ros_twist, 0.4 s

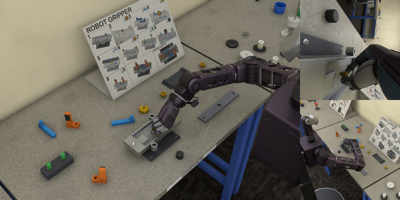R 445 134 59, 52 47 -71, -67 74 1, 3, tips 13 28 105, 13 49 106, 5 37 57, -8 34 51, -18 34 46. Base. Camera -176 746 1046, 52 -50 -70, -69 -72 0

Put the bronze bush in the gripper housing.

twist: {linear: {x: 0.000, y: -0.001, z: -0.009}, angular: {x: 0.00, y: 0.00, z: 0.00}}
gripper: {position: 0.000}
thumb: {thumb_x: 0.000, thumb_y: 0.000, thumb_z: 0.000}
index: {index_x: 0.000, index_y: 0.000, index_z: 0.000}
middle: {middle_x: 0.000, middle_y: 0.000, middle_z: 0.000}
ring: {ring_x: 0.000, ring_y: 0.000, ring_z: 0.000}
little: {little_x: 0.000, little_y: 0.000, little_z: 0.000}
cmd_vel: {linear: {x: 0.000, y: 0.000}, angular: {z: 0.000}}
